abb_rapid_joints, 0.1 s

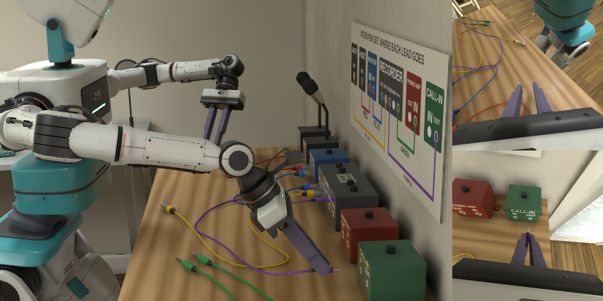R joints 104 54 -117 74 -88 43 17, 680 -407 72, 58 5 -81, 7 -100 -1, 10. L joints 71 76 -65 95 -56 97 -88, 376 317 113, -21 -58 -79, -94 34 0, 29. Torso joints 281. Base. Camera 652 -1472 598, -12 95 -27, 99 12 -4
T_ROB_R: MoveAbsJ [103.7,54.2,-117.0,73.6,-87.6,42.5,17.5], vmax, fine, tool0;
T_ROB_R: g_MoveTo 10.4;
T_ROB_L: MoveAbsJ [71.2,75.8,-65.4,94.6,-55.6,96.9,-87.7], vmax, fine, tool0;
T_ROB_L: g_MoveTo 28.7;
Set_torso [281.3];
Set_base [0.0,0.0,0.0];

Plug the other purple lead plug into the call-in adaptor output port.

T_ROB_R: MoveAbsJ [98.2,50.5,-113.8,63.9,-80.6,40.8,5.5], vmax, fine, tool0;
T_ROB_R: g_MoveTo 0.4;
